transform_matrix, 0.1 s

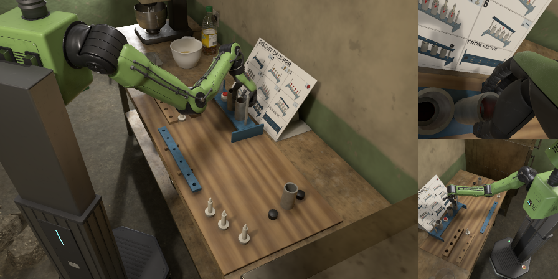R 517 -452 147, -19 19 -96, 18 -96 -22, 40, tips 15 18 124, 25 72 125, 5 73 125, -10 43 56. Base. Camera -622 -697 969, 71 24 -66, 32 -95 0
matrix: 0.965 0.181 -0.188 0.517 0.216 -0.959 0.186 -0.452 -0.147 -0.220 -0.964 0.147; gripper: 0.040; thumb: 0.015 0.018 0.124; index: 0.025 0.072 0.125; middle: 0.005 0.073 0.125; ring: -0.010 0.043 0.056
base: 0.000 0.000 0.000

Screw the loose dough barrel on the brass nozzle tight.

matrix: 0.967 0.170 -0.191 0.517 0.207 -0.959 0.192 -0.451 -0.150 -0.225 -0.963 0.148; gripper: 0.038; thumb: 0.007 0.018 0.123; index: 0.026 0.073 0.125; middle: 0.006 0.073 0.125; ring: -0.010 0.042 0.056
